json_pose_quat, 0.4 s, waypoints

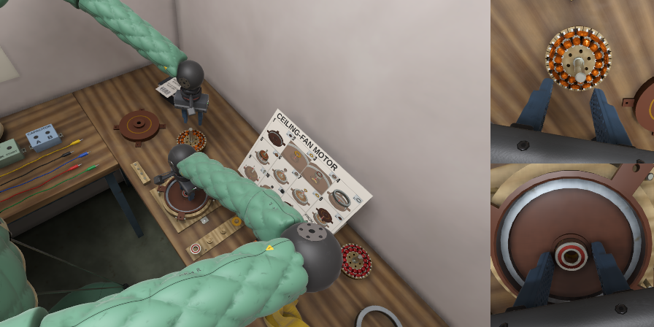R 600 56 863, -1 0 -100, 2 100 0, 44. L 753 236 982, 0 0 -100, -69 72 0, 43. Base. Camera 365 -404 1801, 42 38 -82, 77 -63 10
{"right": {"position": [0.600, 0.056, 0.863], "rotation": [0.003, -0.012, -1.000, 0.001], "gripper": 0.044}, "left": {"position": [0.753, 0.236, 0.982], "rotation": [0.001, -0.372, 0.928, 0.000], "gripper": 0.043}, "base": [0.000, 0.000, 0.000]}

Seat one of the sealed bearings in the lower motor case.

{"right": {"position": [0.599, 0.056, 0.872], "rotation": [-0.001, -0.012, -1.000, 0.001], "gripper": 0.014}}
